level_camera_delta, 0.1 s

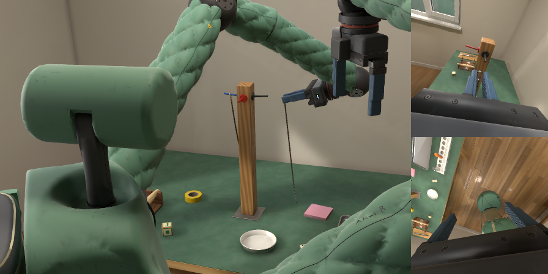R 252 315 930, 0 100 0, 28 0 -96, 110. L 217 518 1569, -89 29 35, 37 0 93, 13. Camera 944, -2 37 93, 100 6 0

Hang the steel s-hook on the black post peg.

R499500500500500500500 L484501518500501500497
